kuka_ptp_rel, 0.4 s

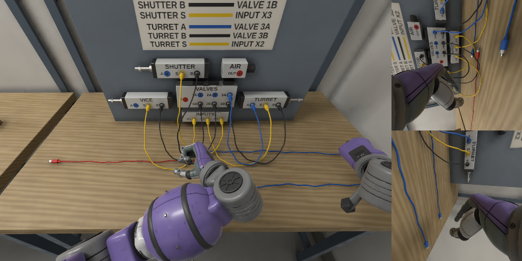R joints 35 81 -39 126 -2 -74 36, 445 -461 127, 16 -80 -57, 98 17 3, 9, tips 15 30 124, 15 64 125, 6 43 74, -10 40 66. L joints 53 3 -64 109 -42 -115 7, 445 44 114, 22 78 -58, -97 25 -4, 9, tips 15 -29 124, 15 -65 125, 6 -43 74, -10 -40 66. Torso joints 440. Base. Head 0 45. Camera 164 0 527, 71 0 -70, 0 -100 0

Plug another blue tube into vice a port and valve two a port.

R: PTP_REL {A1 1.56, A2 -8.37, A3 -2.79, A4 -7.19, A5 -3.79, A6 -5.46, A7 -0.19}
R: GRIP(8.8)
L: PTP_REL {A1 -4.96, A2 -6.09, A3 4.93, A4 -10.36, A5 -8.11, A6 0.43, A7 3.47}
L: GRIP(9.6)
